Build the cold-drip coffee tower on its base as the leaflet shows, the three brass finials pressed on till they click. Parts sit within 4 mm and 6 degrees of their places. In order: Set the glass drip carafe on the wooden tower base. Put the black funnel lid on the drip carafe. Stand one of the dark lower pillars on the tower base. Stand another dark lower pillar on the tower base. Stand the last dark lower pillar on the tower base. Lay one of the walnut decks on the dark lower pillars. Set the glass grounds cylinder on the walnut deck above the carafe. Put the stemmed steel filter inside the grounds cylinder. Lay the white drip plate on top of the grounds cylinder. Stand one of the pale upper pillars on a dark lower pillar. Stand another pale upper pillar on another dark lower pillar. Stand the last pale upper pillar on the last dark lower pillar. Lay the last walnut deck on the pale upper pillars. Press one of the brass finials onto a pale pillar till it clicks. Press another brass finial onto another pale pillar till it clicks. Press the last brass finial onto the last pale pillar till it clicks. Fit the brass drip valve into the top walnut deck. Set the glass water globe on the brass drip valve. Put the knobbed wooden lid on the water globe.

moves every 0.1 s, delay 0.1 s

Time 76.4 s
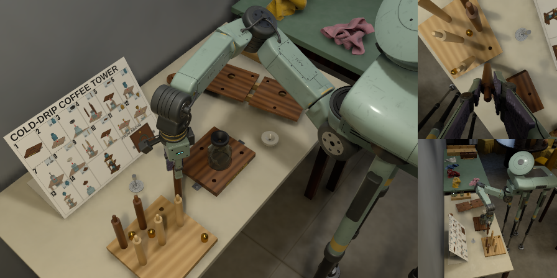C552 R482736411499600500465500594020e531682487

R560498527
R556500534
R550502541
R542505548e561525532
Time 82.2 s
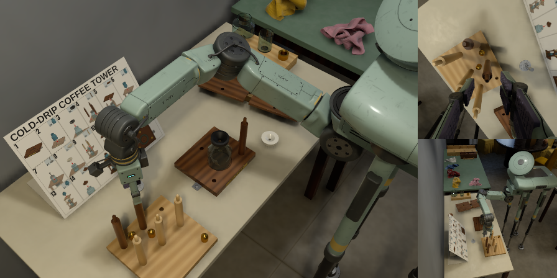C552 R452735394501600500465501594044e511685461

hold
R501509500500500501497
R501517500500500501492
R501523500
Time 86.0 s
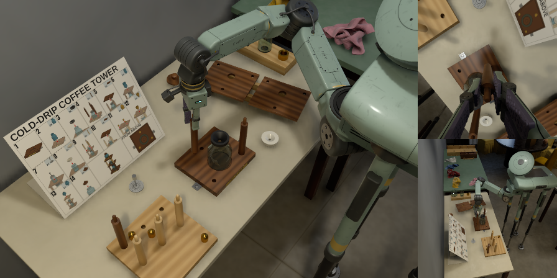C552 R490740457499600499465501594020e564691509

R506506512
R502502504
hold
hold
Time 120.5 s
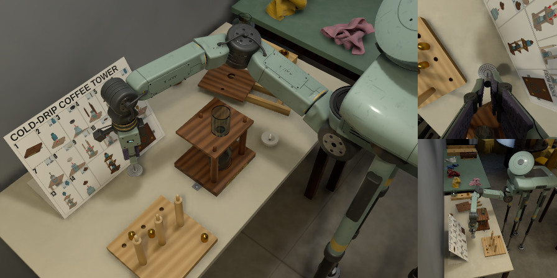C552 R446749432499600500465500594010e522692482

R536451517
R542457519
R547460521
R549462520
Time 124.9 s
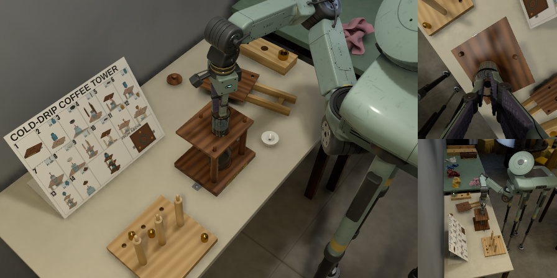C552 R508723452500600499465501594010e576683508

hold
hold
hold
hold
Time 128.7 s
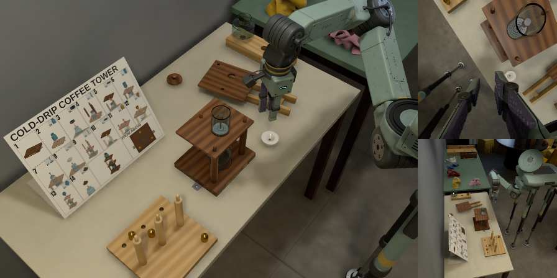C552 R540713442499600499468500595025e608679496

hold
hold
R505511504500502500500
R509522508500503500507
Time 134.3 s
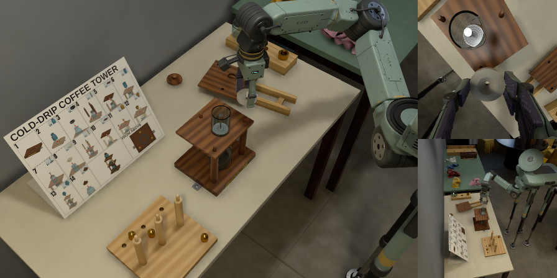C552 R524720463500600500475500597055e606685499

R462496474500494501500
R468503478500495501500
R478506485500497501500
R489505493
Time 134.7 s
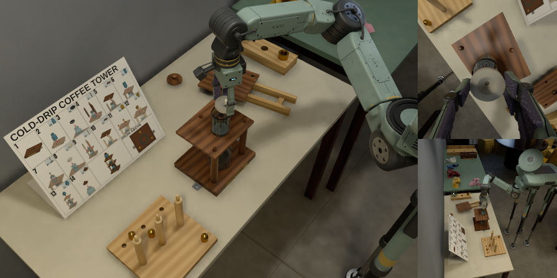C552 R510718453501600500466500594055e588681492

hold
R500501500500500500500
R500500500
hold
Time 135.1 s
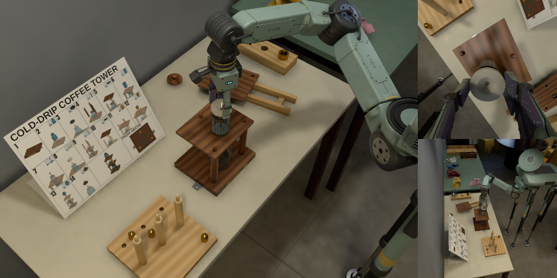C552 R508719452500600500465500594055e586682491

R500502500
R500504500
R500505501
R500505501
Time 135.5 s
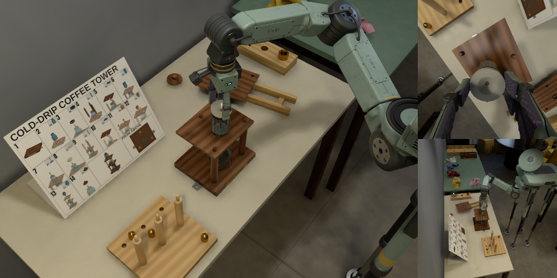C552 R508720452500600500465500594055e586682492

R501505500
R501504500
R500504500
R500504500500500500514
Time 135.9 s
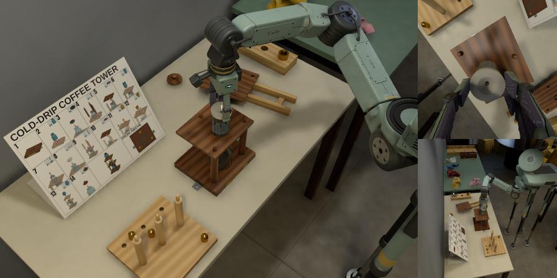C552 R508722452500600500465500594055e586683492

R500503499
hold
hold
hold
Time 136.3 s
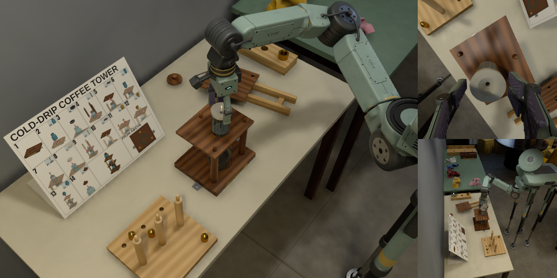C552 R508723452500600500465500594069e586683492

hold
R500490500
R499479499
R497473494
R493474487500500500495
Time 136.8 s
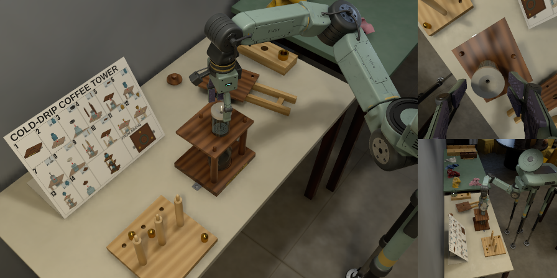C552 R508719452500600500465500594069e585681491

R486483474
R480493462500500500488
R477504453
R476513449500500501491
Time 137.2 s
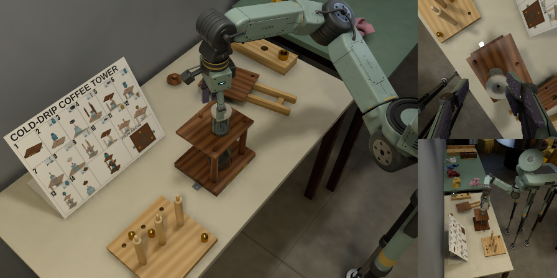C552 R502711441500600500465500594059e577676484

R476521448
R477526450500500500490
R477530453
R477533455
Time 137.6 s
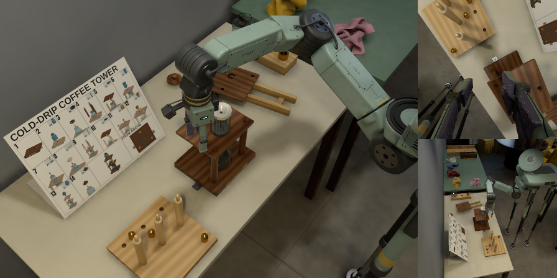C552 R492719419501600500465500594047e562677473

R478534459
R480533463
R484528471
R488521480
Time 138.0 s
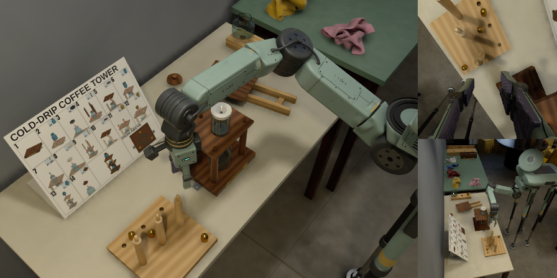C552 R482733401501600500465500594044e549683461

R494510491
R498503497
hold
hold
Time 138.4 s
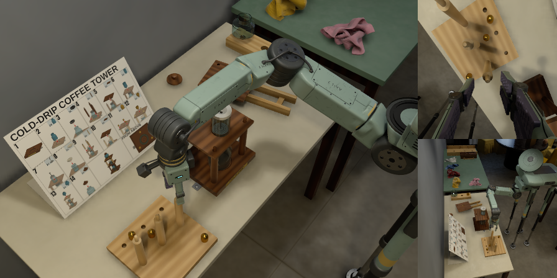C552 R479739396500600500465500594044e545686457

hold
R501508501500500500496
R501517501500500500492
R500521501
R500521500500500500496
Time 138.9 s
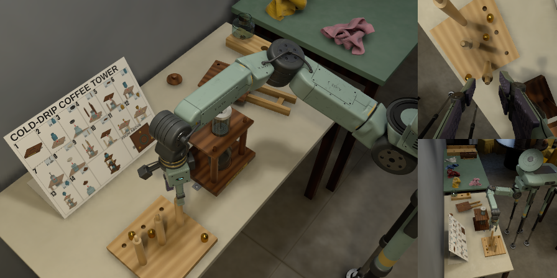C552 R479742396500600500465500594037e545688458

R500520500
R500518500
R500510500
R500503500
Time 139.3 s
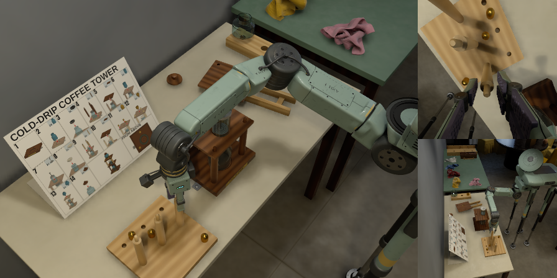C552 R479751396501600500465500594033e544692459

hold
R500500500500500500477
hold
hold
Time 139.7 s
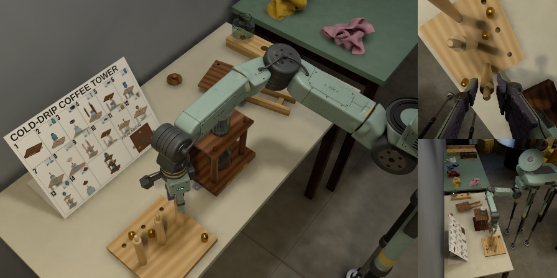C552 R479752396500600500465500594029e544692459

hold
hold
hold
hold
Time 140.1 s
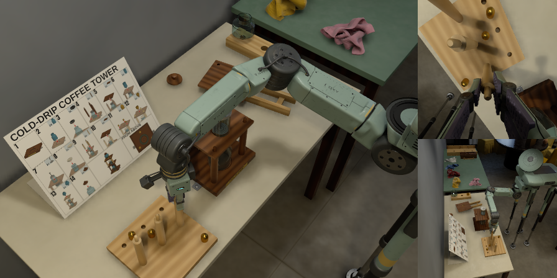C552 R479752396500600500465500594020e544692459

hold
R500491500
R500481500e501495499
R501471500
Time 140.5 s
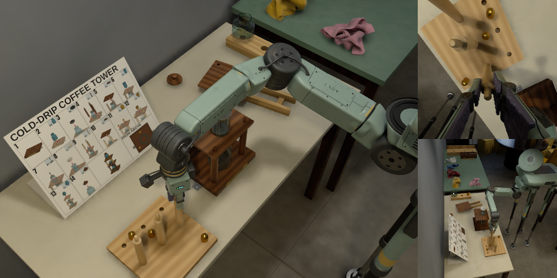C552 R479749396500600500465500594020e544691459

R504466502
R512458506
R522453511
R531456516
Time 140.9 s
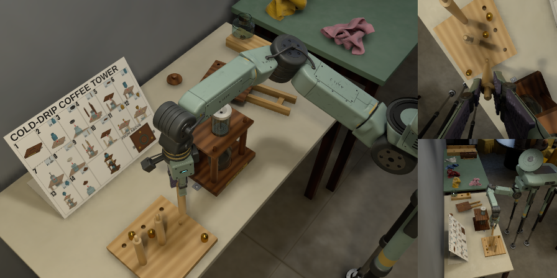C552 R483733398500600500465500594020e547685459

R538461521
R543467526
R544471530
R542476534
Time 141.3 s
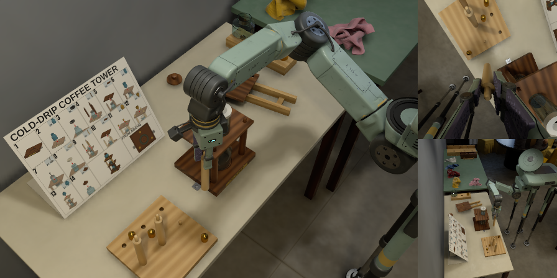C552 R500717407499600500465500594020e559676469

R540479540
R534485546
R528489551
R523493556e537512527
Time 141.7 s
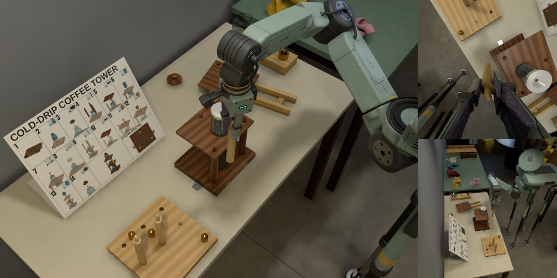C552 R516708425499600500465500594020e577673482

R519496557501500499500e534515524
R515498555
R513499553
R509500543
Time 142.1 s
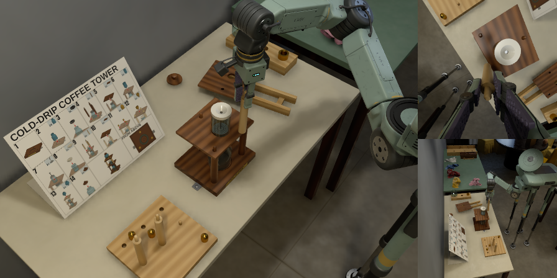C552 R524706449500600500465500594020e593678493

R505501530e518501505
R502501515e511496501
Re505497500
R500501501
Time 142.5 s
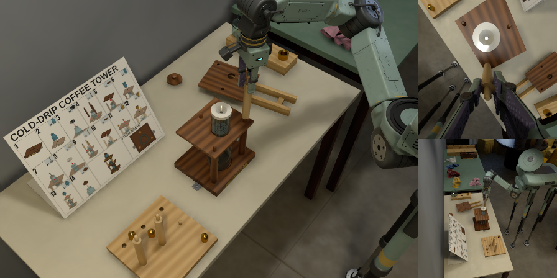C552 R526706459501600501465500594020e601680496

hold
R500500500
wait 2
R499502500
R499503500
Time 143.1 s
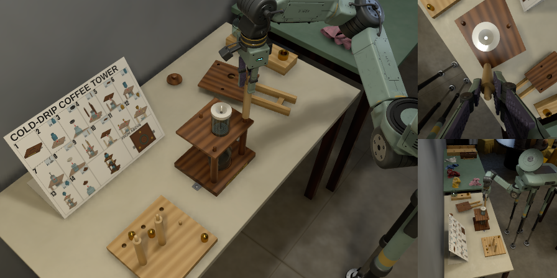C552 R526707459500600501465499594020e601680496

R499504500
R500505500
R500505500
R500505500
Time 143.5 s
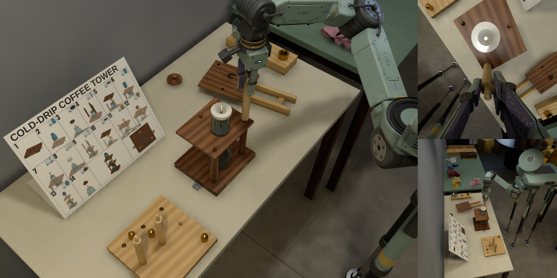C552 R526709459500600501465499594020e601681496

R500505500
R500505500
R500505500
R500505500
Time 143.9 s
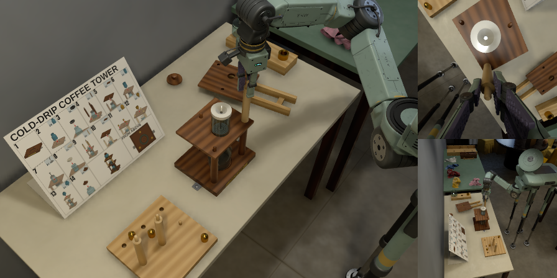C552 R526711459501600501465499594020e601682497

R500505500
R500504500500500500514
hold
hold
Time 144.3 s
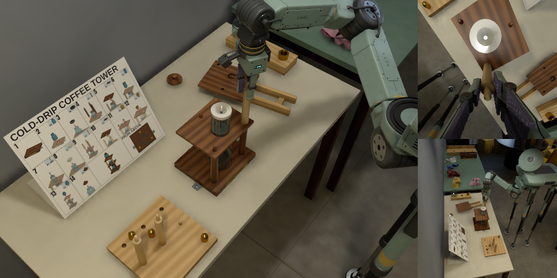C552 R526713459500600501465499594023e601683497

hold
hold
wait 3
R500488500
R500476500
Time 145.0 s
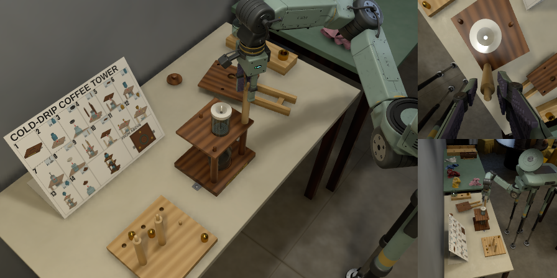C552 R526713459501600501465499594034e601683497

R500467499
R499465498
R492468490
R483475479
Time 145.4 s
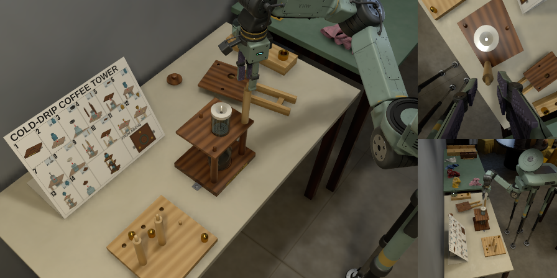C552 R526700459500600501465499594034e600676494

R473485466
R466494455500500500503
R464502449
R464508448500500501504
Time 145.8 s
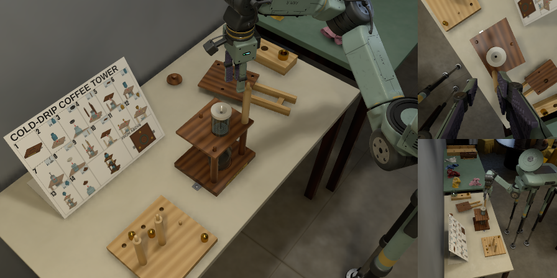C552 R515693446501600501465500594035e586669485

R466513447
R467517446
R468519447
R468521448499500501504
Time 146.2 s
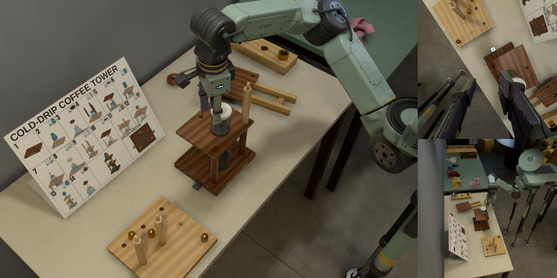C552 R500697423501600501465499594039e569667472

R466523449
R464524451
R462527454
R462531457
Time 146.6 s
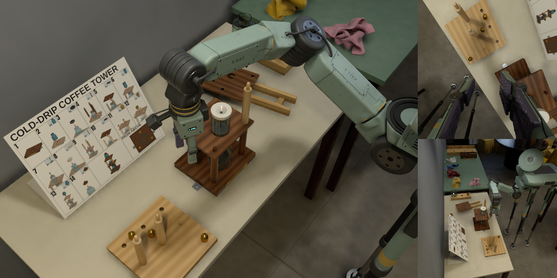C552 R485706401501600500465500594043e552671456

R465539464
R470546470
R479549480
R487547489
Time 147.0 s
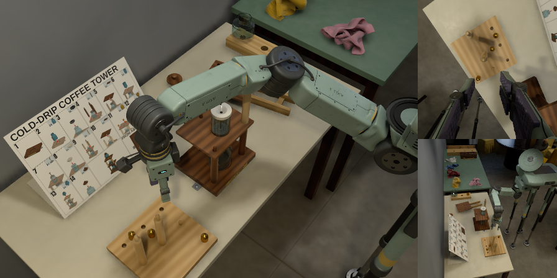C552 R471722385501600500465500594043e540680439

R493538495
R497524499
R500511500
hold
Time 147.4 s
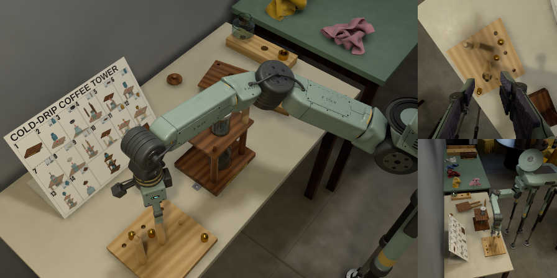C552 R467738381500600500465500594043e536687438

hold
hold
hold
hold
R500508500500500500497
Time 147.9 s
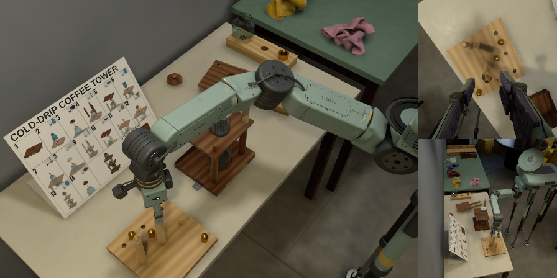C552 R467739382500600500465500594043e536688439

R500516500500500500494
R500521500
R501522500500500500496
R501520500
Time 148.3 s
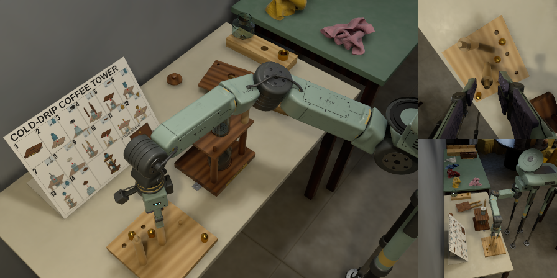C552 R467745382500600500465500594036e536690440

R500517500
R500510500
hold
hold
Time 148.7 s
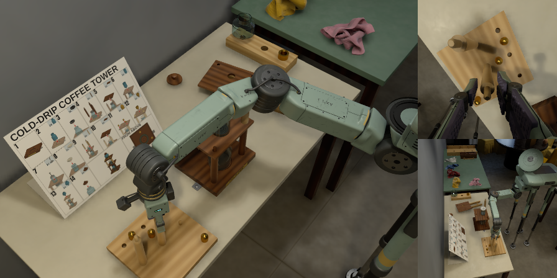C552 R467752381500600500465500594033e535693441

R500500500500500500477
hold
hold
hold
hold
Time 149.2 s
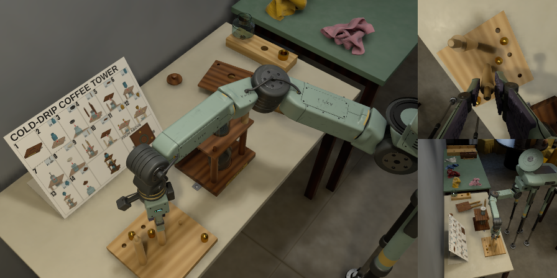C552 R467752382500600500465500594021e535693441

hold
hold
hold
R500490500
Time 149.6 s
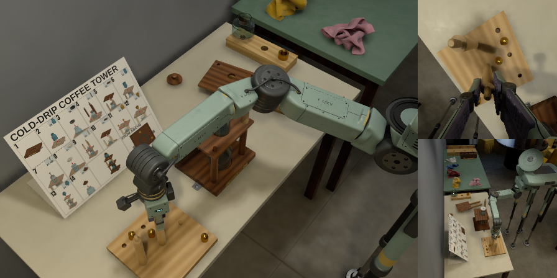C552 R467752382500600500465500594020e535693441

R500478501
R500467501
R500459503
R501450510
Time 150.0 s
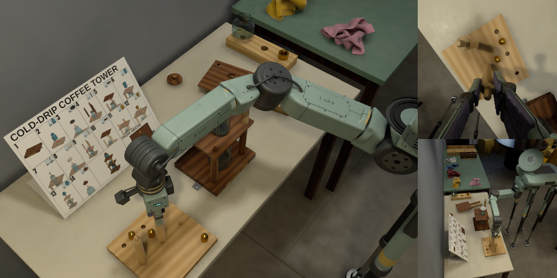C552 R467743382500600500465500594020e536690440

R502444519
R503447531
R504454541
R507463551
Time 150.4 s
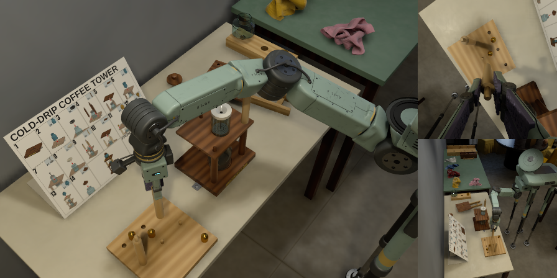C552 R468721390500600500465500594020e540680441

R510470555
R514475558
R518478558
R522484558
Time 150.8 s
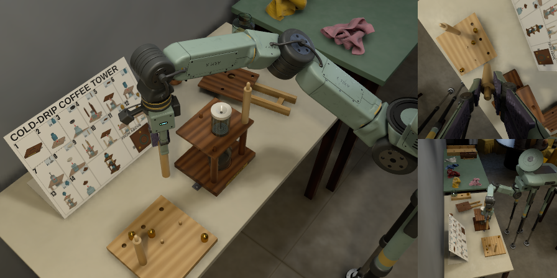C552 R472707413500600500465500594020e549674453

R526491559
R526498558
R524503557
R523507557
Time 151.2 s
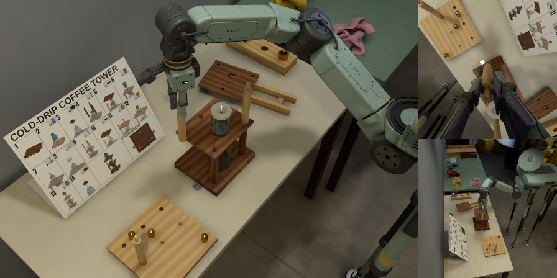C552 R483702438499600500465500594020e563671469

R520509552
R516509543
R511506529
R506503515
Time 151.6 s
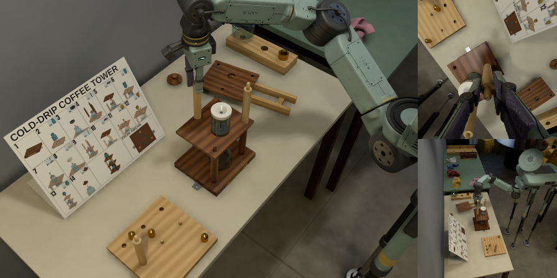C552 R492706460500600500465500594020e575674482

R501501504
hold
R500500500
hold
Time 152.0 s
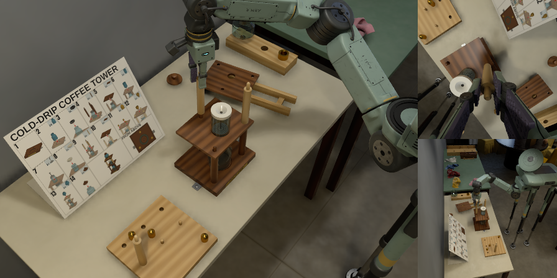C552 R494707464500600500465500594020e577674483

R500501500
R499503500
R499505501
R500505500
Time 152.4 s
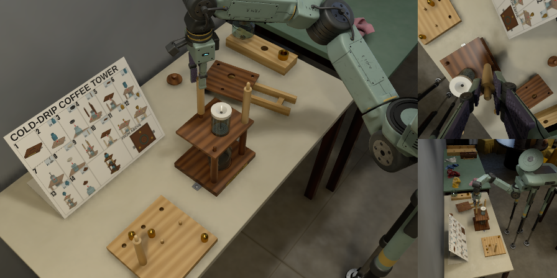C552 R494707464500600500465500594020e577675483

R500504500
R500504500
R500505500
R500505500
